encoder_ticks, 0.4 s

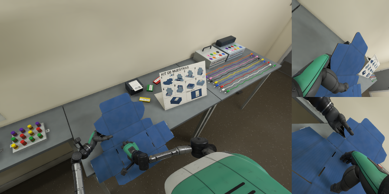R joints 54 17 -74 106 2 -86 71, 486 60 819, 21 -1 -98, 97 9 21, 85, tips 15 -3 124, 21 97 125, 4 96 124, -12 98 122, -28 98 106. L joints 44 29 -25 68 108 -55 24, 626 109 911, -15 -98 -9, -95 12 28, 61, tips 15 -9 124, 21 -87 125, 4 -84 125, -12 -85 122, -27 -87 109. Torso joints 227. Base. Camera 114 196 1752, 57 -38 -73, -53 -85 3
2661,2242,1202,3254,2073,1070,2851,85,15,-3,124,21,97,125,4,96,124,-12,98,122,-28,98,106,2547,2378,1759,2820,3273,1423,2326,61,15,-9,124,21,-87,125,4,-84,125,-12,-85,122,-27,-87,109,227,0,0,2048

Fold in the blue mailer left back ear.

2679,2205,1273,3167,2250,1046,2764,85,15,-4,124,21,97,125,4,98,125,-12,97,122,-28,97,106,2488,2365,1800,2842,3297,1430,2197,59,15,-9,125,21,-82,125,4,-84,125,-12,-85,122,-27,-87,109,226,0,0,2048
